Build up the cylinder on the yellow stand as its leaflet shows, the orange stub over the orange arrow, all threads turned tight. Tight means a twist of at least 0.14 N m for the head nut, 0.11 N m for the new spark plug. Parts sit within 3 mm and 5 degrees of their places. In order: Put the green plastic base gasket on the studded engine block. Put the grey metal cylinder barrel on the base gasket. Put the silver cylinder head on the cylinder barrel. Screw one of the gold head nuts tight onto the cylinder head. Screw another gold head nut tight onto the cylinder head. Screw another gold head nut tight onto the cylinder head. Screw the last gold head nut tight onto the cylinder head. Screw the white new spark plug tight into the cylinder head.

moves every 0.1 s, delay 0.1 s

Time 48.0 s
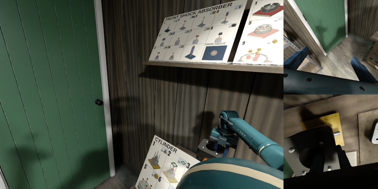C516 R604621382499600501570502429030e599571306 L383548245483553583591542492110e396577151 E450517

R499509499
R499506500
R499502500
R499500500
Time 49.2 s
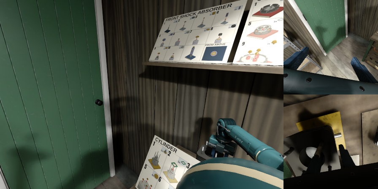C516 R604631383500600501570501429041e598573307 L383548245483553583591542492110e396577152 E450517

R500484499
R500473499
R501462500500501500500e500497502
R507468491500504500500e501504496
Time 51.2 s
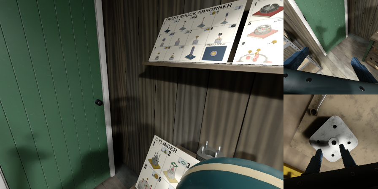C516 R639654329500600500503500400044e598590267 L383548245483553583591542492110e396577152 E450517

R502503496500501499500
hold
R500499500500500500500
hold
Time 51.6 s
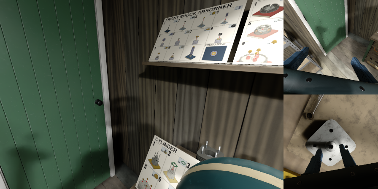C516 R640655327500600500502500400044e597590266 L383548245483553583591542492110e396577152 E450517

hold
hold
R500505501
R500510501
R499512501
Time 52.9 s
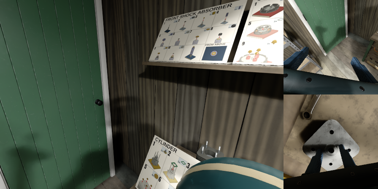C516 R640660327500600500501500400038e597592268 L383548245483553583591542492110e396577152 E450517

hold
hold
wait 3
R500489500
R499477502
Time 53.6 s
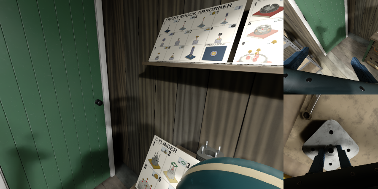C516 R640660327500600500502500400032e597592267 L383548245483553583591542492110e396577152 E450517

R495464508500499500500e505492497
R489456515500497500500e506491502
R485455520500496500500
R483457524500497500500
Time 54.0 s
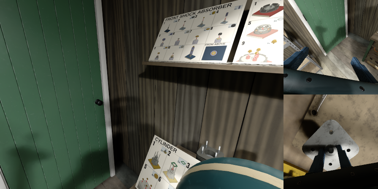C516 R638647330500600500504500400032e599588266 L383548245483553583591542492110e396576152 E450517

R482459526500497500500
R480459529501496500500
R479461528500496500500
R478461529500496500500
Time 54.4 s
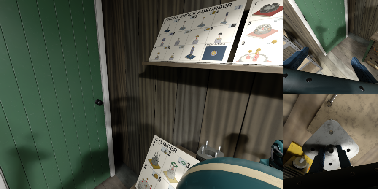C516 R630630342500600500509500400032e602583272 L383548245483553583591542492110e396576151 E450517

R478463531500496500500e502490529
R477465532500496500500
R477466532501496500500
R476467533501496500500
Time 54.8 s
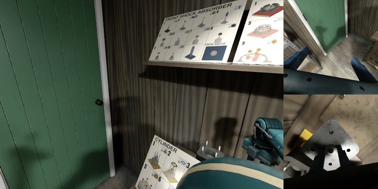C516 R621614355500600499515499401032e604578285 L383548245483553583591542492110e396577151 E450517

R475470534500496500500
R474472536500496500500
R472476538500496500500
R472483537501496500500
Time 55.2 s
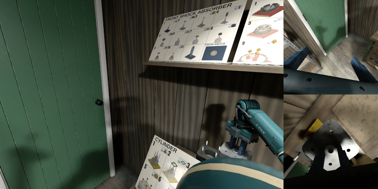C516 R610601371500600500521500402032e602570300 L383548245483553583591542492110e396577151 E450517

R474493535501497499500
R478502530500498499500
R485507521
R491509513
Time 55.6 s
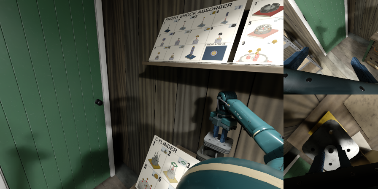C516 R600598385501600500525500403032e597564314 L383548245483553583591542492110e396577151 E450517

R496507505
R499503501
R500501499
R500500499
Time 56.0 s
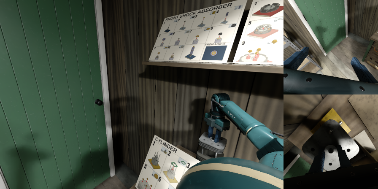C516 R597602390501600500526500403032e596563317 L383548245483553583591542492110e396576151 E450517

R500499499
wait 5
R500497499
hold
hold
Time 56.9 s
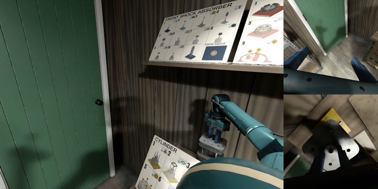C516 R597603390500600500526500403032e596563317 L383548245483553583591542492110e396577151 E450517

hold
R499498500
R498500500501500501500
R498500500
R500500499
R500500499
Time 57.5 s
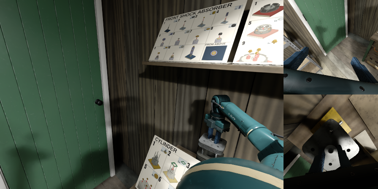C516 R597604390500600500526501403032e596564316 L383548245483553583591542492110e396577151 E450517

R500501500
R499501500
R499501499
R500501499
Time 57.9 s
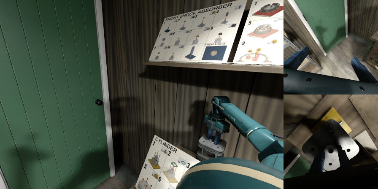C516 R597605390500600501526501403032e596564316 L383548245483553583591542492110e396577151 E450517

R500501500
R500500500
hold
hold
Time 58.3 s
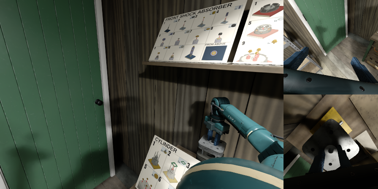C516 R597607390500600500526501403032e596564316 L383548245483553583591542492110e396577151 E450517

R500503499
R500510499
R500514499
R499513500
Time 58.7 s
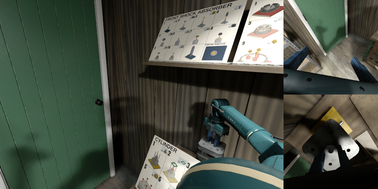C516 R597609390500600500526501403032e596565315 L383548245483553583591542492110e396577151 E450517

R499510500
R500507500
R500504499
R500502499
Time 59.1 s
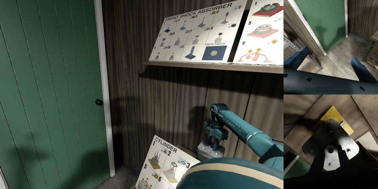C516 R597615390500600500526501403032e596566315 L383548245483553583591542492110e396577151 E450517

R499500500
hold
hold
R500501500500501500510
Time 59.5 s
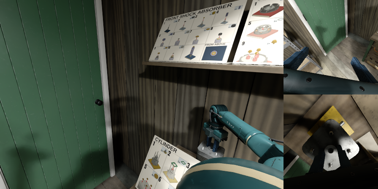C516 R597616390500600500526500403032e596566315 L383548245483553583591542492110e396577152 E450517

hold
hold
hold
R500499500
R500489500
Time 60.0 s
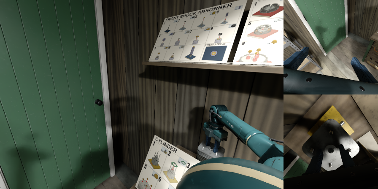C516 R597616390500600500525500403042e596566315 L383548245483553583591542492110e396577152 E450517

R501479497500499500500
R506479483500493500500
R512487467500488500479
R517498457500484500500
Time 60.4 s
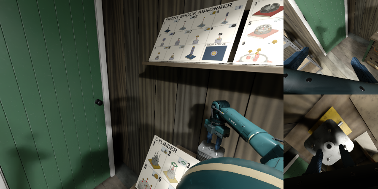C516 R598609387500600500529501404042e598566313 L383548245483553583591542492110e396577151 E450517

R518506452499482500500
R517511453499481500500
R517513454500481500500
R516513456500481501500
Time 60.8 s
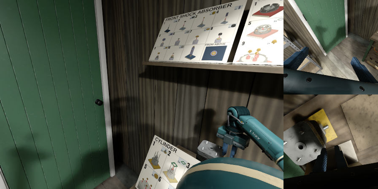C516 R605611367500600500553500415021e604573294 L383548245483553583591542492110e396577152 E450517

R515513458499481501500e500514460
R515514459499481500500e497515462
R515515460499481500500
R515514460500481500500
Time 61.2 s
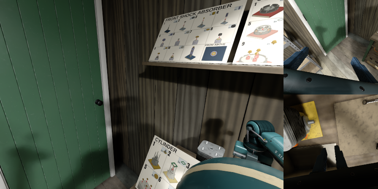C516 R611617348500600500575501434021e604578275 L383548245483553583591542492110e396577152 E450517

R514514462500482500500e492511464
R513515463500482500500e489512467
R513516463500481500500e490506467
R514515462499481500500e487508469
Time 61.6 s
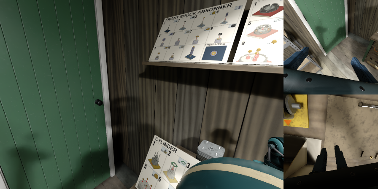C516 R616622333500600500589500455021e601582259 L383548245483553583591542492110e396576152 E450517

R514515463499481500500e486507471
R514516463500481500500e484507471
R514517462500481500500e483508473
R514518462500481500500e482510476
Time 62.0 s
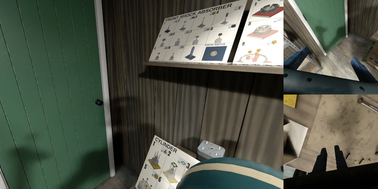C516 R623630314500600500599500486021e595585245 L383548245483553583591542492110e396577152 E450517

R514518462500481500500e482508478
R515519462500481500500e481508480
R515520461500481500500e482507482
R515522460500481500500e481508484
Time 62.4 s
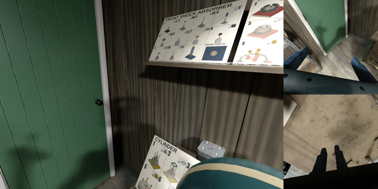C516 R629638297500600500599500515021e586588235 L383548245483553583591542492110e396577152 E450517

R515523459500481499500e482507486
R515525459500481499500e483507489
R515527459500482500500e486507492
R514528464500484500500e491503494
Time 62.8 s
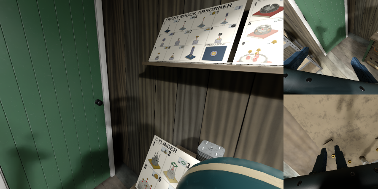C516 R635649279500600500590500543021e578592229 L383548245483553583591542492110e396577152 E450517

R512525470500488499500e495500495
R508520478500493499500e497501498
R505515486499497500500
R502508493
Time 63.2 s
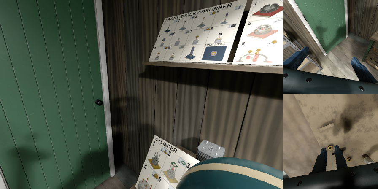C516 R639660265500600500581500559021e575593227 L383548245483553583591542492110e396577152 E450517

R501503498
hold
hold
hold
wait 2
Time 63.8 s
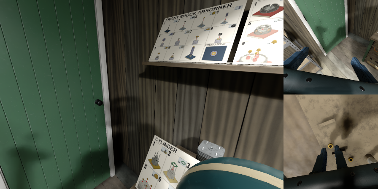C516 R640662263500600499581500559021e576593228 L383548245483553583591542492110e396577152 E450517

R500500501
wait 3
R499505500
R499511500
R499513500
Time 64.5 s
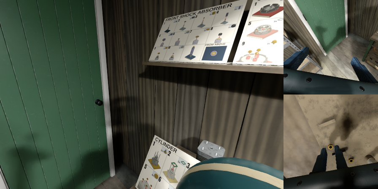C516 R640664263500600499581500559021e576593228 L383548245483553583591542492110e396577152 E450517

R499511500501499499500
R500508500
R500504500500500500500
hold
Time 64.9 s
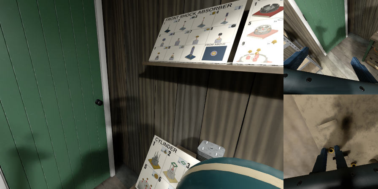C516 R640668263501600500580499560021e575595229 L383548245483553583591542492110e396577152 E450517

hold
R500500500500500500479
hold
hold
